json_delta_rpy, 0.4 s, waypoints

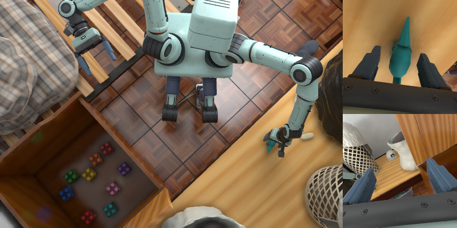R 108 -360 963, 84 52 -12, 49 -84 -24, 94. L 312 404 478, 13 -6 -99, -37 -93 1, 68. Camera 463 -113 2103, -16 1 -99, -4 100 1

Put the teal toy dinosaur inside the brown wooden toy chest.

{"right": {"position": {"x": 0.0, "y": -0.1, "z": 0.0}, "rotation": {"roll": 0.0, "pitch": -0.1, "yaw": 0.0}, "grip": 0.64}, "left": {"position": {"x": -1.0, "y": -1.1, "z": -0.2}, "grip": 0.26}}
